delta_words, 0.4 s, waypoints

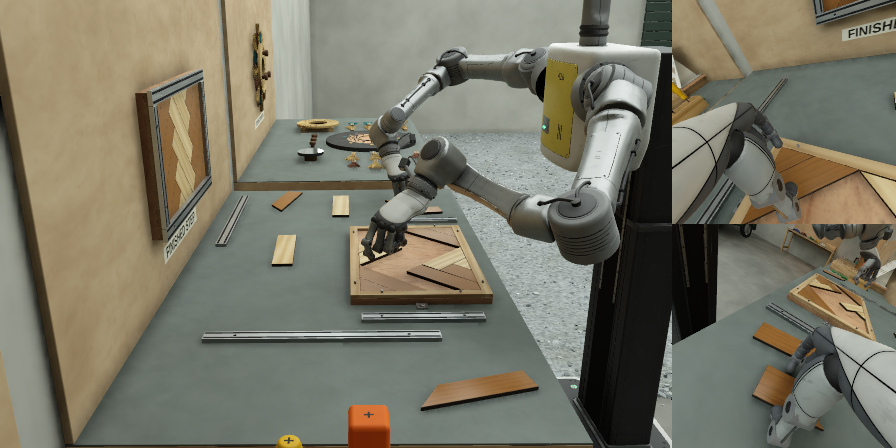R 211 569 1875, 21 98 2, 11 0 -99, 32, tips 14 17 124, 16 84 125, 7 47 80, -11 44 71. L 89 497 1256, -17 97 15, 71 2 70, 33, tips 14 -17 124, 16 -84 125, 7 -47 80, -11 -44 71. Base. Camera 579, -1 32 95, 100 2 0

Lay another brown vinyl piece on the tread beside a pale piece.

R down 2 tipaway 0 close 6t501505499i501496499m500500500r500500500 L right 0 open 1t499500500i500501500m500500499r500500500
